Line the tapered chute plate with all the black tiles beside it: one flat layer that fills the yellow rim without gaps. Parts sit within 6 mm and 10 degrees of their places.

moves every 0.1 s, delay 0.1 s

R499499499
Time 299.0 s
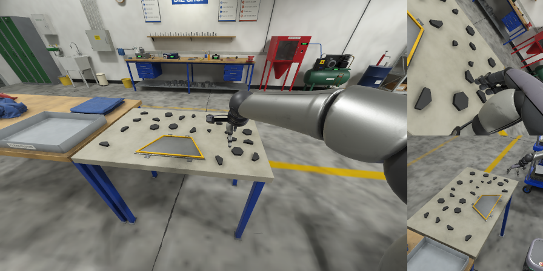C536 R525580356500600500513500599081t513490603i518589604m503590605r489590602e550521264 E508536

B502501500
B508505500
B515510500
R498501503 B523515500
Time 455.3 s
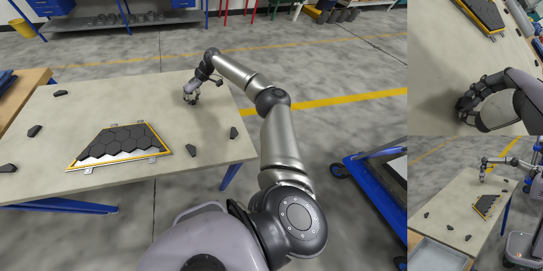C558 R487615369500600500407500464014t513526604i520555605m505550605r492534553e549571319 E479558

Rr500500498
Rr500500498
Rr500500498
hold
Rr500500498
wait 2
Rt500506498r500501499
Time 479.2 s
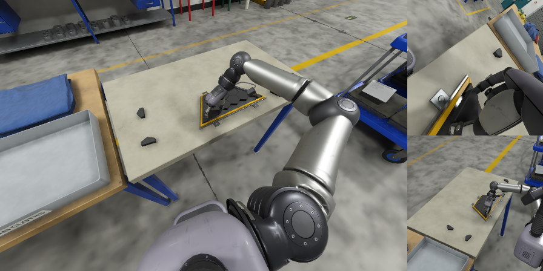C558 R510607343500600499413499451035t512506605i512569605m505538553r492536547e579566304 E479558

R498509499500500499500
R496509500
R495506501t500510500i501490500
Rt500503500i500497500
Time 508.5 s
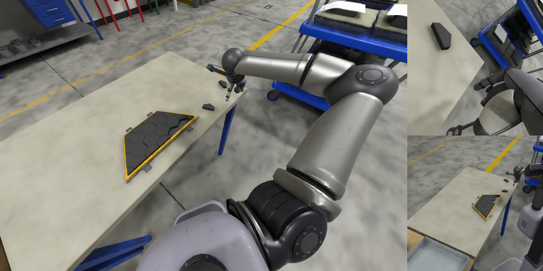C558 R531605372494599490554512583045t513500604i513579606m505536563r492534555e573545303 E479558

R487502555507445498500e493518513
R487505555507445499500e489523516
R488508554508446500500e483526520
R490509548507452501500e480528520
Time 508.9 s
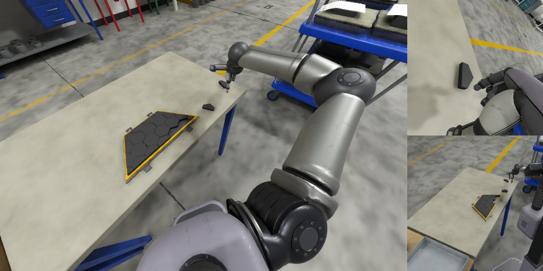C558 R527606389500600493498507600045t513500604i513579606m505536563r492534555e569551308 E479558

R492508539507461502500
R494505525505475502500
hold
hold
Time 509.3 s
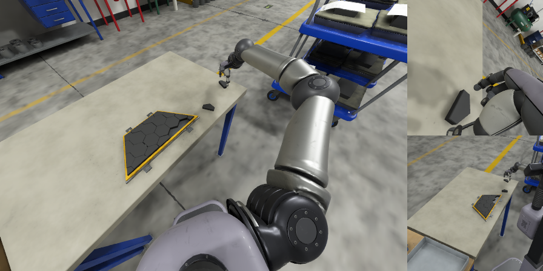C558 R525609401501600499459501591045t513500604i513579606m505536563r492534555e563558312 E479558

hold
hold
hold
R501509499500498500500
R502517499500496500500t500504500i500497500
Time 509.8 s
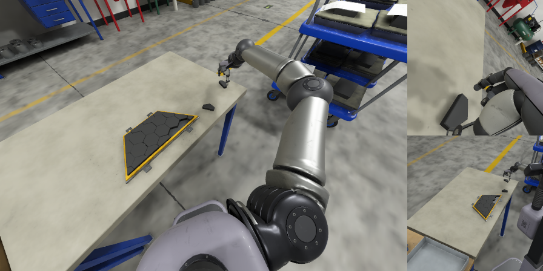C558 R524609402500600500456500590045t513500604i513579606m505536563r492534555e563559313 E479558

R502519499500496500500t500505500i500496500
R501515500t500505500i500496500
R500509499t500504500i500496500
Rt500504500i500496500
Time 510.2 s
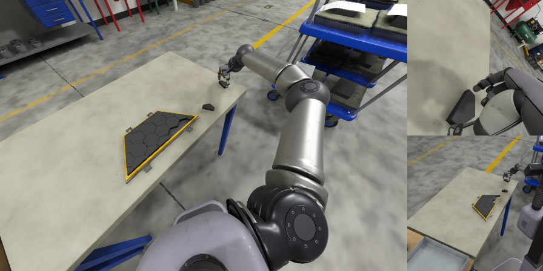C558 R525614402500600500453500588038t513504604i513575606m505536563r492534555e563561313 E479558

Rt500504500i500496500
Rt500504500i500496500
Rt500502500i500497500
Rt500507500i500492500m500500498r500500498
Rt501512499i501487499m500500497
Rr500500497
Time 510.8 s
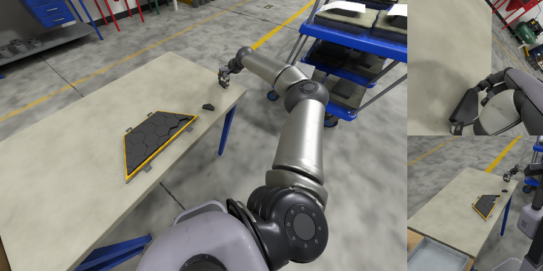C558 R525615402500600500453500588034t512507604i513571605m505536562r492534554e563561313 E479558

Rt501514499i501486499m500500497
Rm500500497r500500498
R499498499r500500498
R499491499m500500497r500500498
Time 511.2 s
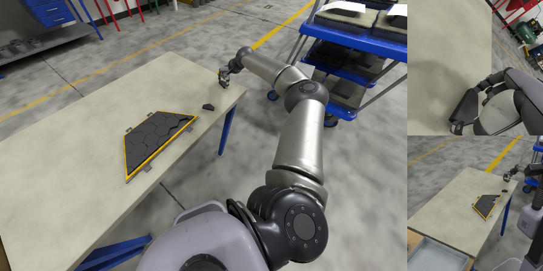C558 R525615402500600500453500588033t512508604i513570605m505536557r492534551e563561313 E479558

R498483497500498500500
R492474489499492499500m500500497r500500498
R484471478499482499500
R472474461498468498500
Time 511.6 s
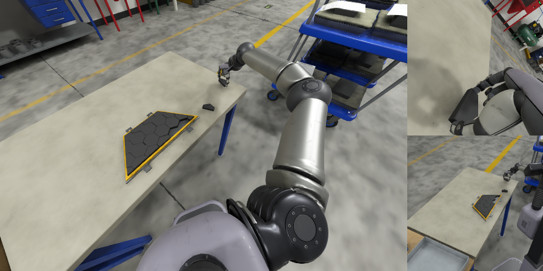C558 R523609400501600499447501585033t512508604i513570605m505536554r492534549e564559312 E479558

R462480446497455498500m500501499r500501498
R455487435497446497500e511501494
R451490430497442496500e505505498
R449494428498440496500e498505502
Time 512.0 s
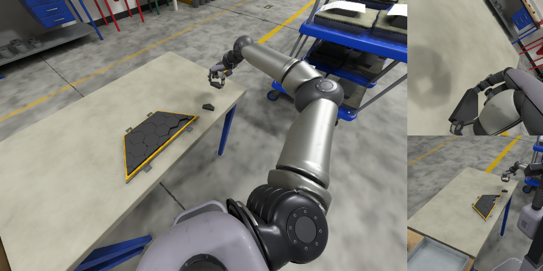C558 R511604382505600498412505547033t512508604i513570605m505537553r492535547e568558310 E479558

R449496427498440496500m500501499r499501499
R449499427499439496500
R450501426500439496500
R450504426500439496500
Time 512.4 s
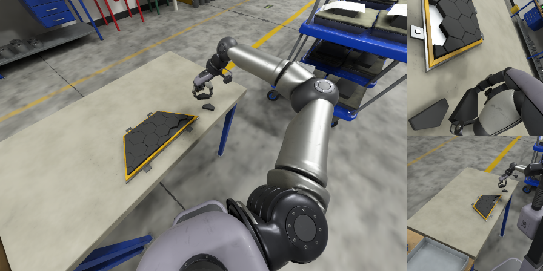C558 R495604360510599502402510484034t512508604i513570605m505538552r491536547e564558312 E479558

R451506427501441496500
R457507436501448496500e467500512
R465506447501458497500
R478503465501473498500
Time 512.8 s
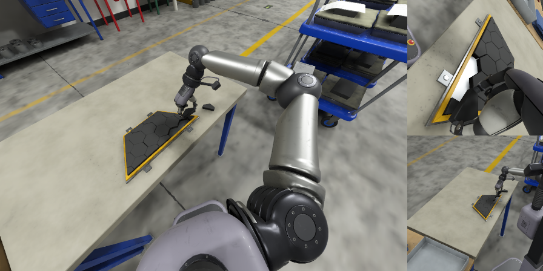C558 R482606339511599510428515432034t512508604i513570605m505538552r491536546e555557316 E479558

R488501481
R495500492500494500500
hold
hold
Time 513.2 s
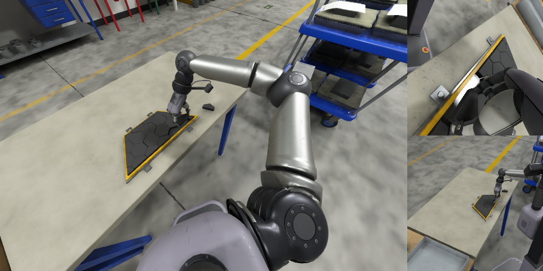C558 R479606335510599512437516424034t512508604i513570605m505538552r491536546e552557317 E479558

hold
R499505499
R499510499
R499511500
R499508500
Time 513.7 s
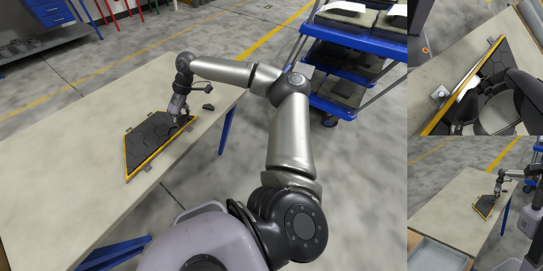C558 R478608335510599512437515424034t512508604i513570605m505538552r491536546e552558317 E479558

R499506500
R499507499
R500506500
R500505500t500511499i501490499
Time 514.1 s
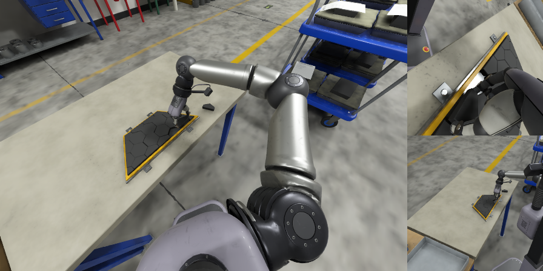C558 R478611335510599512437515424034t512508604i513570605m505538552r491536546e552559317 E479558

Rt500504500i500497500
Rt500499500i500501500
Rt500498500i500502500
R500499499t500496500i500503500
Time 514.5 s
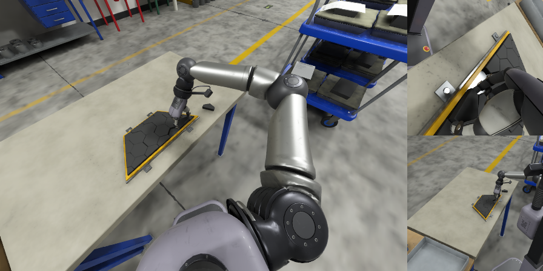C558 R479612336510599512437515424036t512507604i513572605m505538552r491536546e552559317 E479558

Rt500496500i500504500
Rt500496500m500499504r500499504
Rm500500505r501498506
Rm500500505r501498507
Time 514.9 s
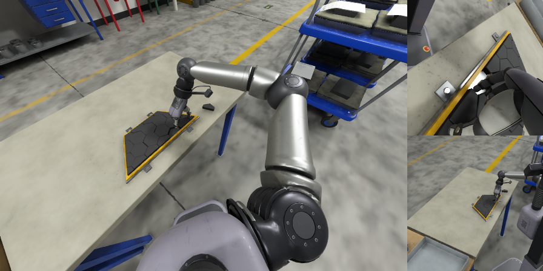C558 R479612336510599512437515424042t512503604i512576605m505538554r491535548e552559317 E479558

Rm500500505
Rm500499504r500500503
Rm500499504
hold
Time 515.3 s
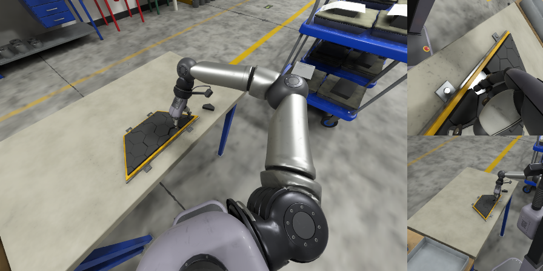C558 R479612336510599512437515424043t512501604i512576605m505537560r492534554e552559317 E479558

Rr500500501
hold
R499498499t500499500i500502500
R499491499
R500485500500501500500i500502500
R505483504499507500500
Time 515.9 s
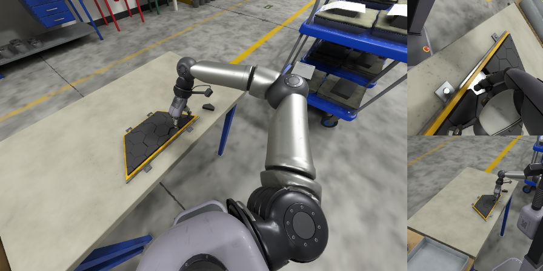C558 R479610336510599512437515424044t512501604i512578605m505537562r492534556e552559317 E479558

R512485511498516501500
R523487521497529503500
R532490529497541505500e540503486
R539493535497549506500e548507481
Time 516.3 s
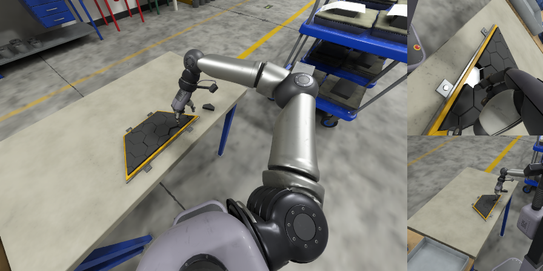C558 R485606341510599506419512442045t512500604i512579605m505537562r492534556e559558314 E479558

R542497537498552506500
R543502538499554507500
R541506537500553507500
R537508532500547506500
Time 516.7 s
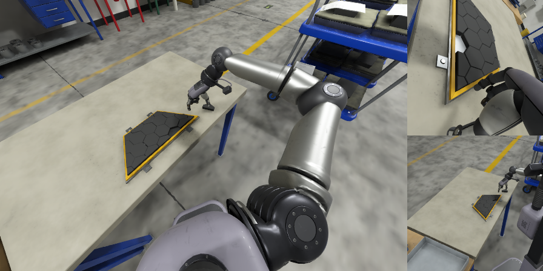C558 R498606353505600500400505496045t512500604i512579605m505537562r492534556e573560307 E479558

R530508525501538505500
R519506516501524503500
hold
R503501503500505501500
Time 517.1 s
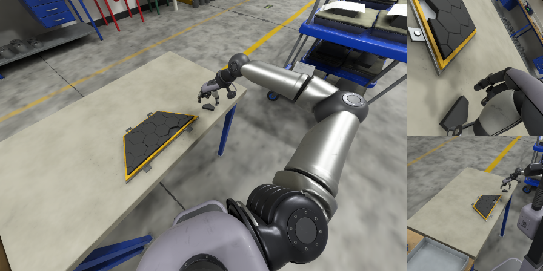C558 R505608360500600500404500529045t512500604i512579605m505537562r492534556e580561303 E479558

hold
hold
hold
R499509499
